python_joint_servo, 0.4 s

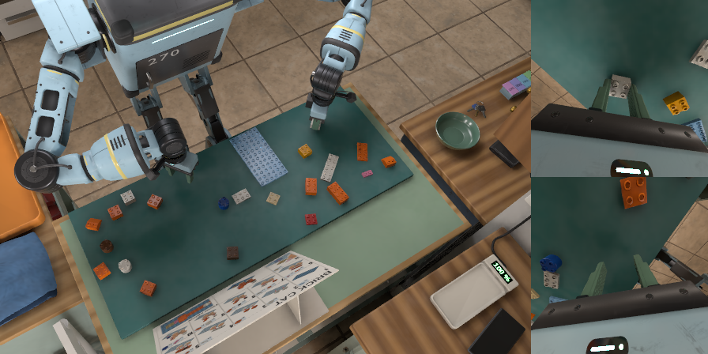R joints 87 42 -82 128 -111 93 -43, 357 -146 862, 0 2 -100, -80 -59 -1, 49. L joints 89 69 -88 123 -108 79 -80, 378 319 833, -1 1 -100, 69 -72 -1, 30. Torso joints 438. Base. Camera 981 -294 2019, -38 27 -88, 51 86 4
right.servo_j([1.514, 0.731, -1.425, 2.228, -1.935, 1.627, -0.749])
right.gripper.move(0.049)
left.servo_j([1.553, 1.199, -1.530, 2.152, -1.893, 1.372, -1.393])
left.gripper.move(0.030)
torso.move(0.438)
base.move(0.000, 0.000, 0.000)

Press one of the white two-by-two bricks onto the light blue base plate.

right.servo_j([1.434, 1.086, -1.341, 2.339, -1.911, 1.553, -0.566])
left.gripper.move(0.019)
